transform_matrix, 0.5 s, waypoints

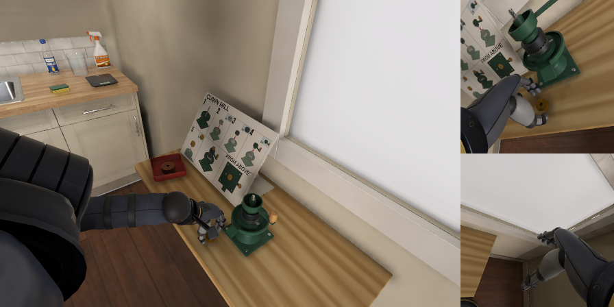R 546 17 549, 0 0 -100, 100 0 0, 96, tips 15 -12 123, 21 106 124, 4 106 125, -13 107 122, -28 104 102. L 322 448 31, 0 0 -100, -85 -52 0, 50, tips 15 -15 125, 23 -79 126, 7 -80 125, -10 -40 66, -21 -39 59. Camera 195 12 661, 30 75 -59, 94 -34 5
right matrix: 0.000 1.000 0.000 0.546 1.000 0.000 0.000 0.017 0.000 0.000 -1.000 0.549; gripper: 0.096; thumb: 0.015 -0.012 0.123; index: 0.021 0.106 0.124; middle: 0.004 0.106 0.125; ring: -0.013 0.107 0.122; little: -0.028 0.104 0.102
left matrix: 0.519 -0.855 0.002 0.322 -0.855 -0.519 -0.001 0.448 0.002 -0.001 -1.000 0.031; gripper: 0.050; thumb: 0.015 -0.015 0.125; index: 0.023 -0.079 0.126; middle: 0.007 -0.080 0.125; ring: -0.010 -0.040 0.066; little: -0.021 -0.039 0.059

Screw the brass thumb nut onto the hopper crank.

right matrix: -0.001 1.000 0.000 0.546 1.000 0.001 0.000 0.017 0.000 0.000 -1.000 0.549
left matrix: 0.519 -0.855 0.003 0.322 -0.855 -0.519 -0.001 0.448 0.003 -0.002 -1.000 0.017; gripper: 0.046; thumb: 0.015 -0.016 0.124; index: 0.023 -0.077 0.125; middle: 0.007 -0.077 0.125; ring: -0.010 -0.041 0.066; little: -0.021 -0.039 0.060
